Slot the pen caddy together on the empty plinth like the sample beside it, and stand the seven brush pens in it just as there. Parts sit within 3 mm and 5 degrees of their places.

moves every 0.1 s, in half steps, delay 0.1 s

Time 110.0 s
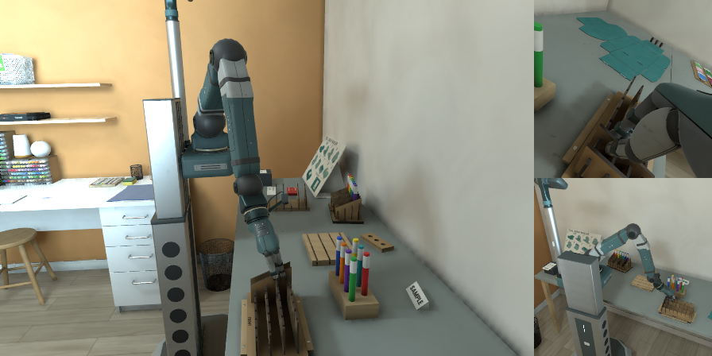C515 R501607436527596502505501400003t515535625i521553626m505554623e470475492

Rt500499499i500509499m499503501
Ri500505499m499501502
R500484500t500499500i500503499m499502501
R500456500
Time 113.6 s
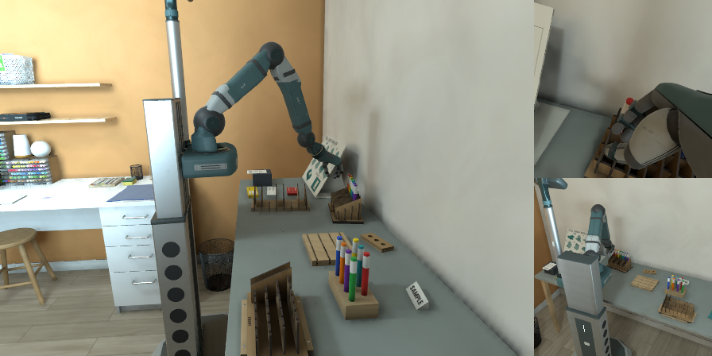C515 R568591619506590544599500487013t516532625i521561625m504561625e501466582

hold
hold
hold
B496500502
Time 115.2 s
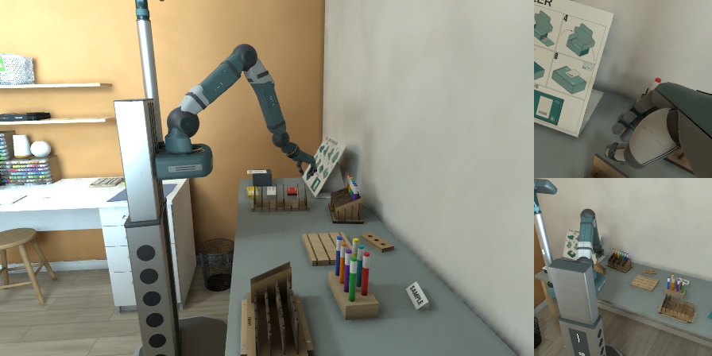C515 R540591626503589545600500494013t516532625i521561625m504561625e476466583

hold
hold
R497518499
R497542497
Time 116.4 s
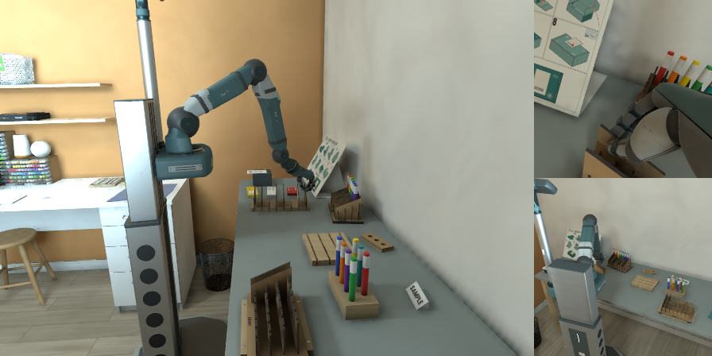C515 R539609626502590544600500495002t515538625i521556626m504556625e485479588

Rt500502499i500494500m501500500
Rt501506498i500498499m500499499
Rt501511496i499496497m500498498
Rt501512496i499495496m500496498
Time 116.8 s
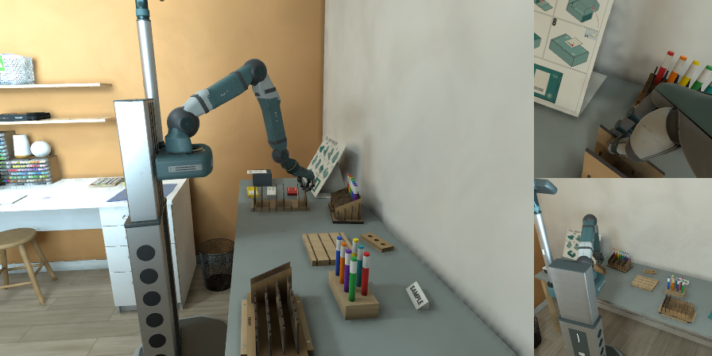C515 R539609626502590544600500495000t515539625i521554627m504555625e485479588

R500494500t501513495i499494496
R501462497t502515495i499491496m500495498
R501424491500502500500
R504396472500506500500
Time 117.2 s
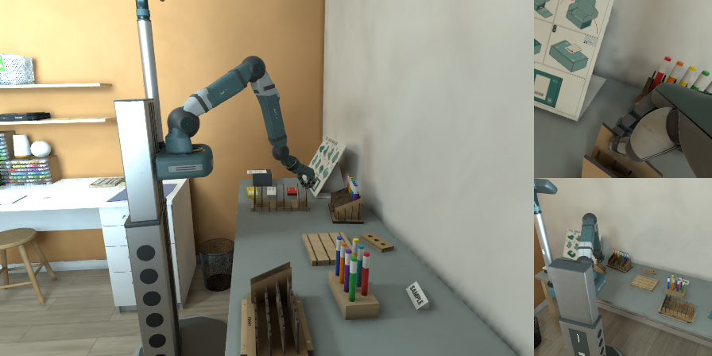C515 R540601625503590544600500495000t515541624i520555625m504555625e481473585

R509388447500510500500i500490496
R513404419500516500500
R513428393500522500500
R510458377500526500500
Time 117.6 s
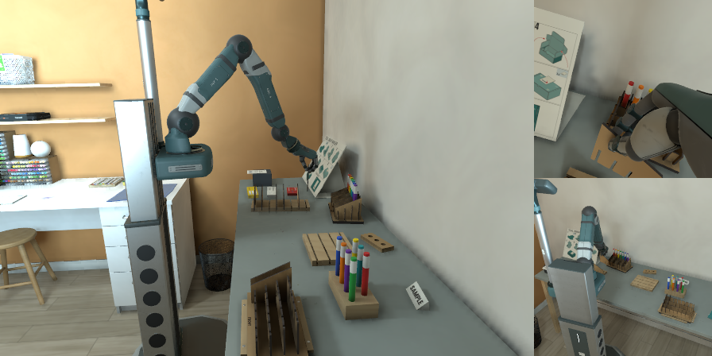C515 R542580608508590544598499483000t515541624i521555625m503555625e470457573

R507480366498528501500
R499492362498528501500
R490500361497528499500
R480502360497530499500
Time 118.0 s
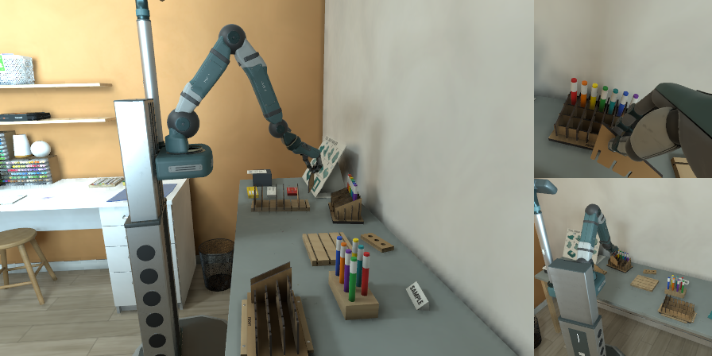C515 R542577580517590541593499463000t515541624i521555625m503555625e467452561

R475502359500532500500
R471502360498532501500
R471502360498532501500
R473502360498534501500
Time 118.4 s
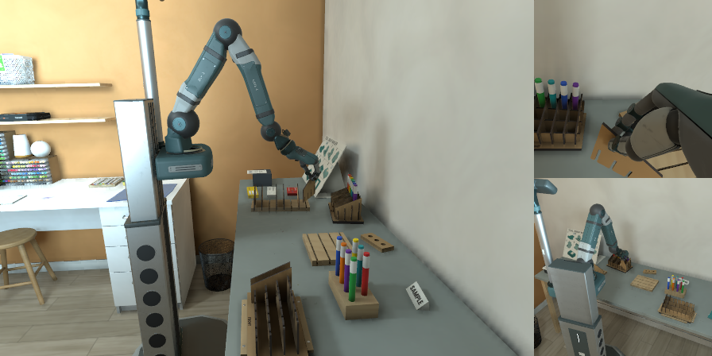C515 R536577551526590535581499442000t515541624i521555625m503555625e464450550

R475502359497534499500
R479502358497534499500
R479502358498534501500t501514495m501494497
R479502358498532501500
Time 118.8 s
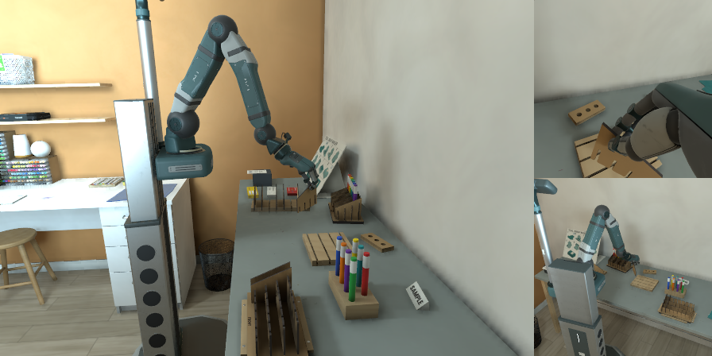C515 R532577521535590527564498423000t515541624i521555625m504555625e461450539

R478502356498532501500
R477502357498530501500
R473502358498530501500
R469502359498528501500
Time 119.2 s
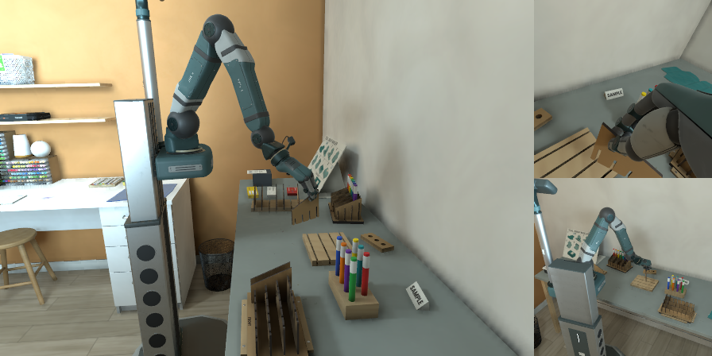C515 R528577492540590518545498411000t515541624i521555625m504555625e459452528

R465502360498528501500
R459502362498526501500
R451502362498526501500
R442502367498526501500
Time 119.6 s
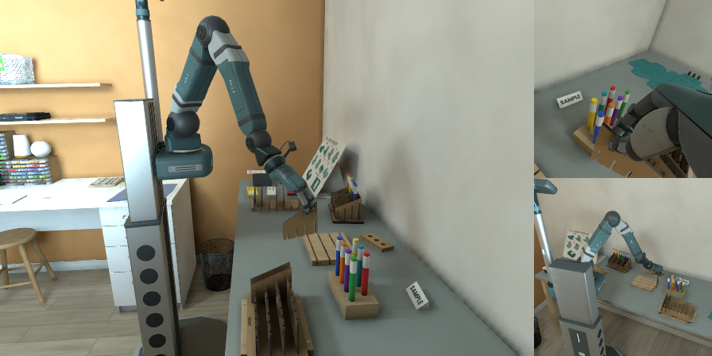C515 R520577463542590509526498403000t515541624i521555625m504555625e456456517

R437502371498526501500
R430506375498526501500
R427514386498524501500
R443534417498516501500
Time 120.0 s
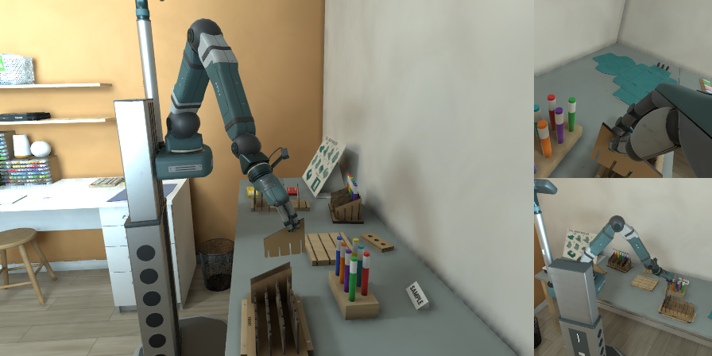C515 R507578437543590501508498400000t515541624i521555625m504555625e452460507

R463550449498510501500
R482536474
R491514492
hold
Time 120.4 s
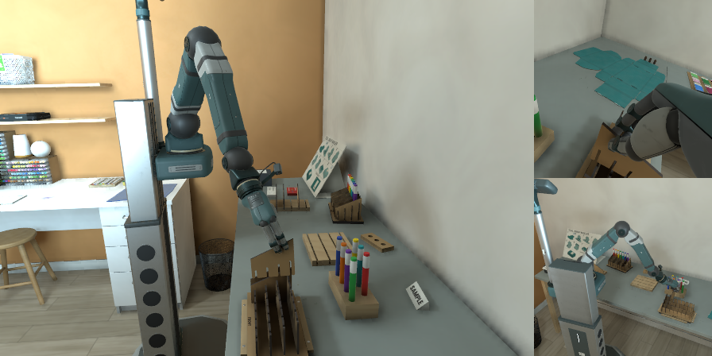C515 R502585430542591499504497400000t515541624i521555625m504555625e452465500

hold
hold
hold
R500514500499498503500
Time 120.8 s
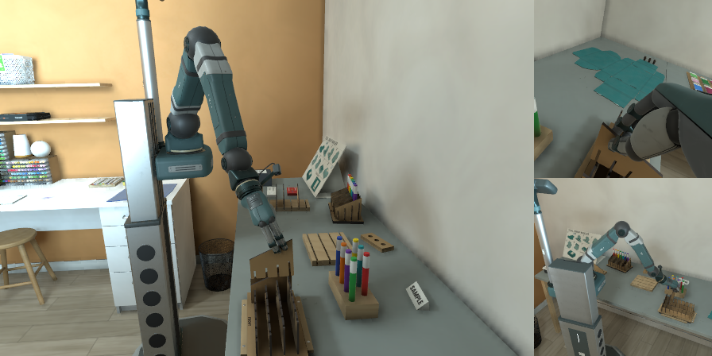C515 R502585430542591499503497400000t515541624i521555625m504555625e452465500

R500532500497494505500
R502540499
R500544500501498502500
R500544500
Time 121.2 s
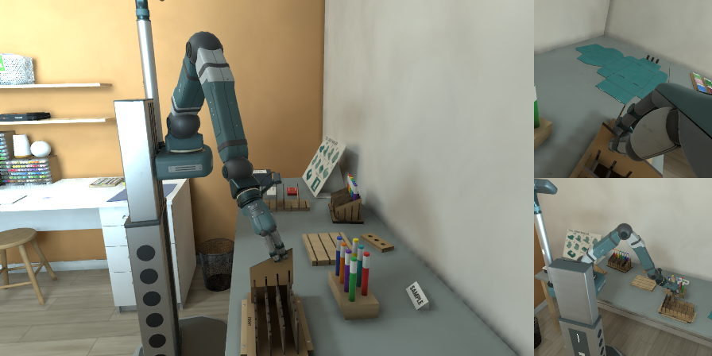C515 R502593430540592499506496400000t515541624i521555625m504555625e454471496

R500544500
R500544500
R498544501
R498540501
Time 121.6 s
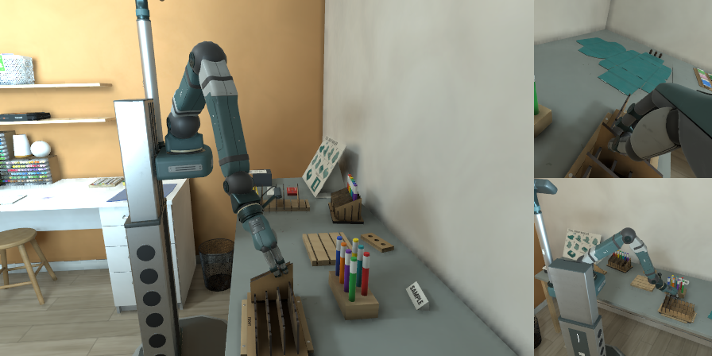C515 R502603430540592499506496400000t515541624i521555625m504555625e457478492

R500532500
R500518500
hold
hold
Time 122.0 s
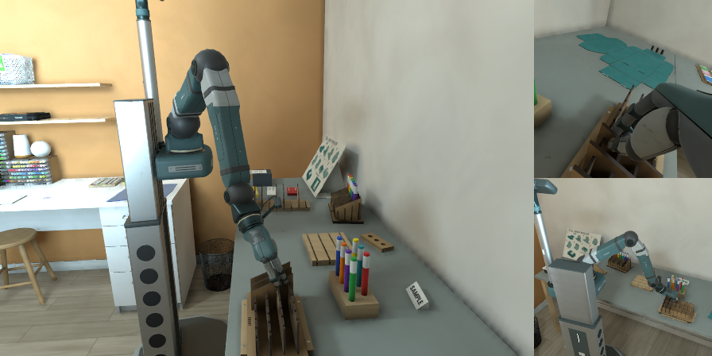C515 R502607430540592499506496400000t515541624i521555625m504555625e458481490

Rt500507498i499495498m500497499
R500498500t499500500i500499500m500499500
Rt500498500i500502500m500502500
Rt500496500i500504500m500504500
hold
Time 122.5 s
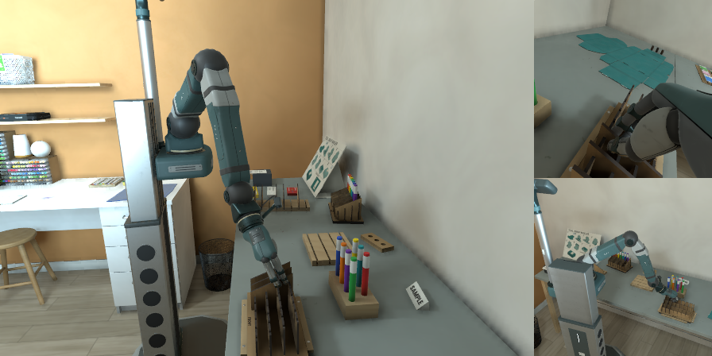C515 R502607430540592499506496400003t515538625i521557625m504557625e458481490

hold
R500468500t500495500i500503500m500503500
R503434503
R514410525500494500500
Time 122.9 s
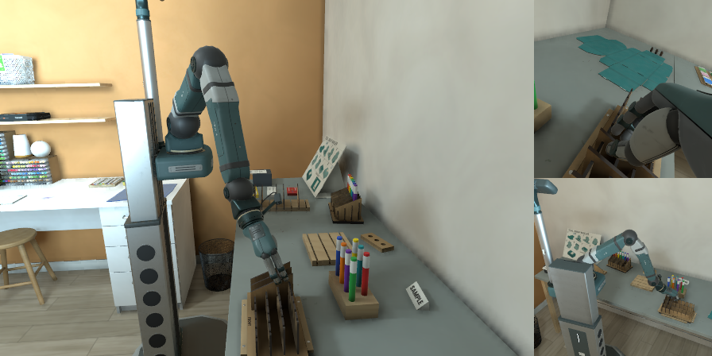C515 R502600430540592499506496400012t515534625i521561625m504561625e456476493

R532404549500490500500m500501500
R551432578500482500500
R564468604501478502500
R566490618503476501500
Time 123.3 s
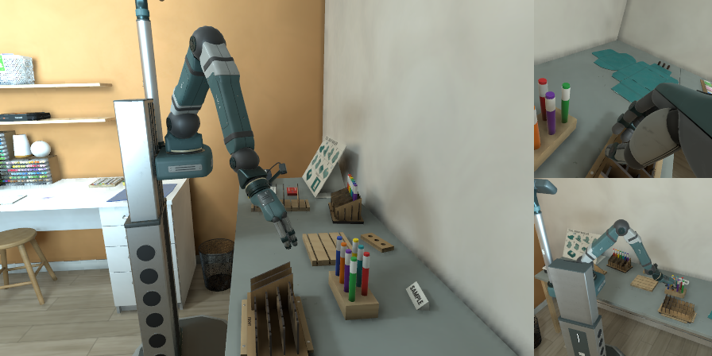C515 R512586446539592503518496402014t515532625i521561625m504561625e457463506

R562498625502474499500
R555500630500474500500
R547502632502474499500
R539502634502472499500
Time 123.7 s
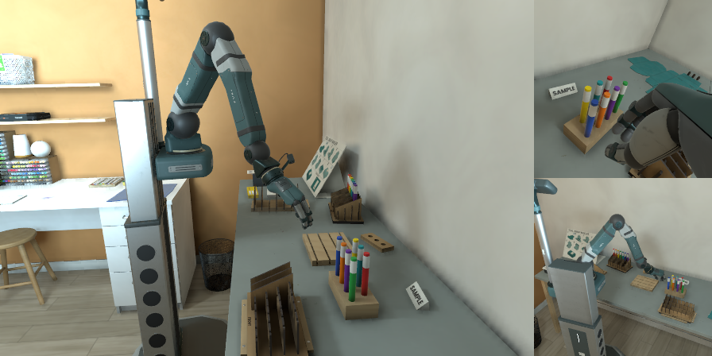C515 R522585473538592511537496407014t515532625i521561625m504561625e462459517

R532502639503472501500
R524500639503472501500
R518500641502470499500
R517500641502470499500
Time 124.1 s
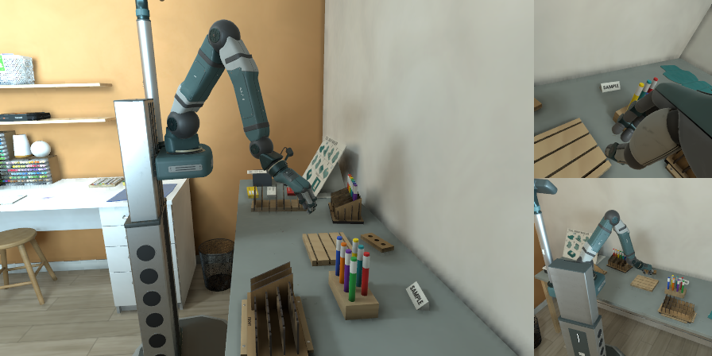C515 R527585503534592519556497417014t515532625i521561625m504561625e465456529

R514502640503468501500
R517502641501466502500
R521502642502466499500
R523500642502466499500
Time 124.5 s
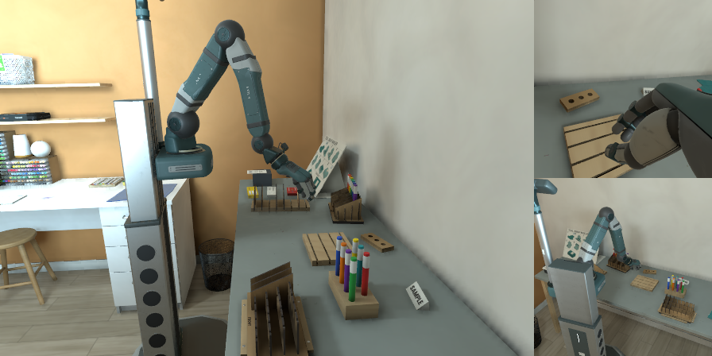C515 R530585532528592527574497433014t515532625i521561625m504561625e468454541

R525500641503464501500
R525500641503464501500
R523502642502466499500
R521502642502466499500
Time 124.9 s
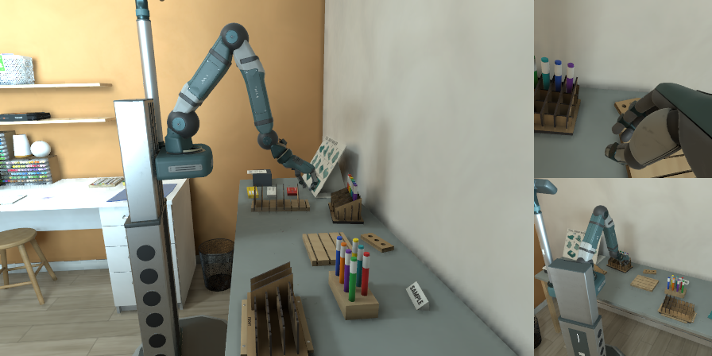C515 R534585561519592533589498455014t515532625i521561625m504561625e471455554

R517500643501466502500
R511500645501466502500
R505500645502468499500
R497500645502468499500
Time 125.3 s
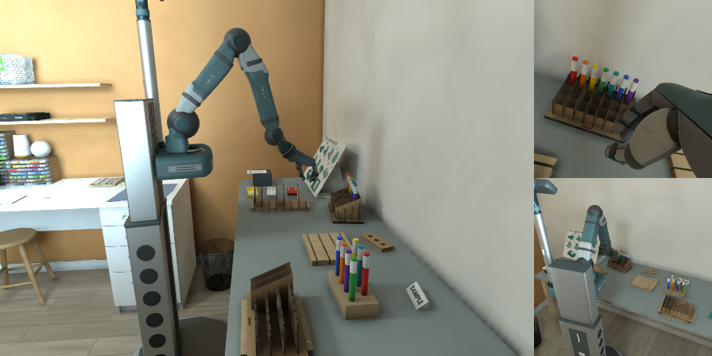C515 R537585591509592537598499478014t515532625i521561625m504561625e472456567

R487502642503470501500
R478514639503470501500
R474530627501472502500
R480550590500482500500
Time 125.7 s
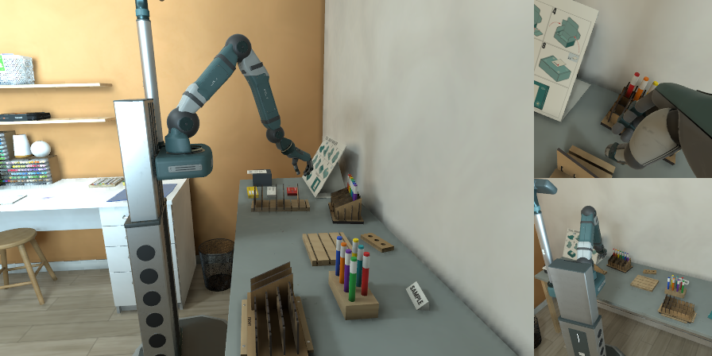C515 R533588619500593538600500500014t515532625i521561625m504561625e472461580

R487562552502490499500
R493542523
R496516508
hold
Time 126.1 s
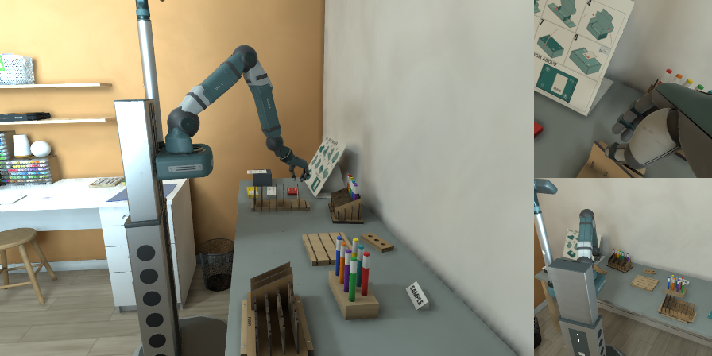C515 R531597625499592538600500504014t515532625i521561625m504561625e476467586

hold
R503526501
R503550501
R501554502
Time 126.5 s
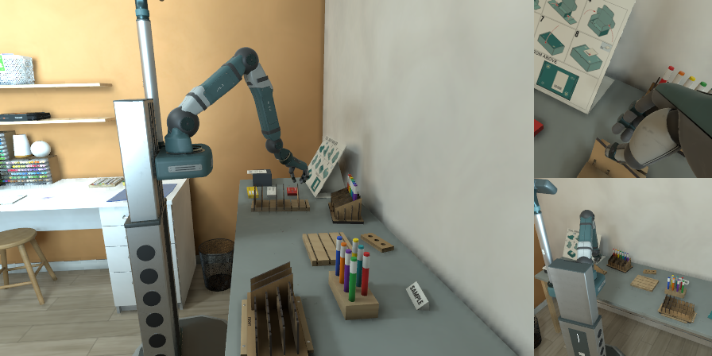C515 R531602626499592539600500504014t515532625i521561625m504561625e479472587

R500544500500500500500t500506500i500495500m500495500
R499526498
R500510500t500506500i500494500m500495500
R500502500t500506500i500494500m500494500
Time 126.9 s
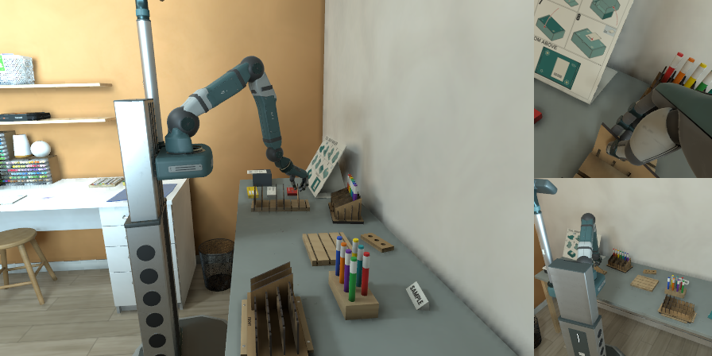C515 R531609626498592539600500504004t515538625i521557626m504557625e482477589

Rt500506500i500494500m500495500
Rt500503499i500498499m500499499
Rt500507497i499496498m500500499
Rt501511496i499494497m500498498
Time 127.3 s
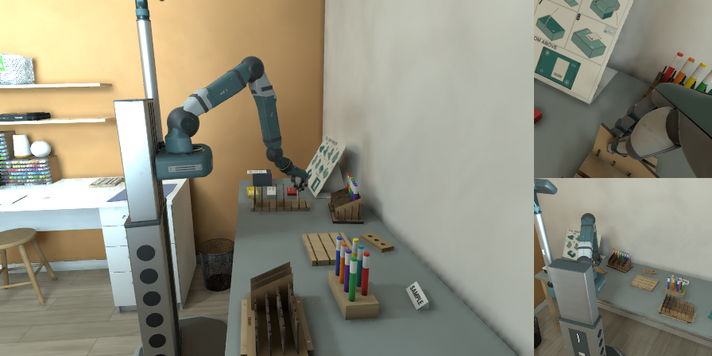C515 R531609626498592539600500504001t515539625i521555626m504555625e482477589

Rt501511496i499493497
R500494500t501512496i500492497m501496498
R501464497t501515495i500490496
R503428491
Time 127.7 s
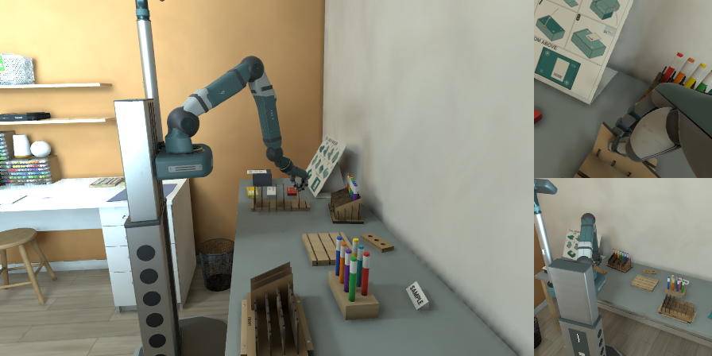C515 R531606626499592539600500504000t515540625i522555626m504554625e481474588

R507400475500506500500m500496498
R511390455500510500500i498490496m500495498
R517404426500516500500
R520426402498522501500
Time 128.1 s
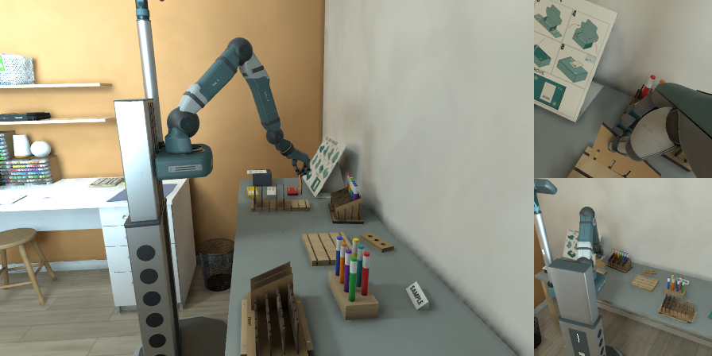C515 R534584616502592539600499496000t515541625i521554625m504555625e469457577

R518454383498524501500
R515476372498528501500
R507492366500530500500
R500500364498530501500
